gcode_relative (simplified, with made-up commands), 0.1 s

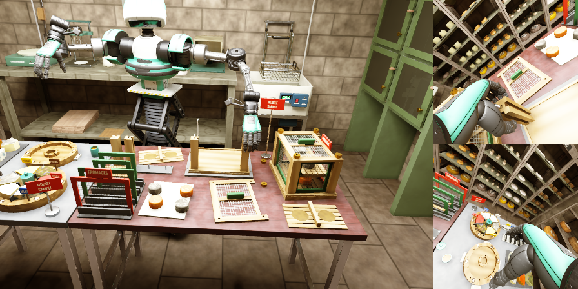R 520 -204 411, 0 0 -100, 100 -1 0, 96, tips 15 -12 123, 21 106 124, 4 106 125, -13 107 122, -28 104 102. L 427 663 154, 1 -1 -100, -96 -27 -1, 53, tips 15 -12 124, 21 -80 125, 4 -80 125, -12 -80 122, -27 -83 109. Base. Camera 1571 833 766, -85 -23 -47, -27 96 3

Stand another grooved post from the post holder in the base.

T2 G91 G1 X0.2 Y0.1 Z1.7 A0.0 B0.0 C0.0 S52.6
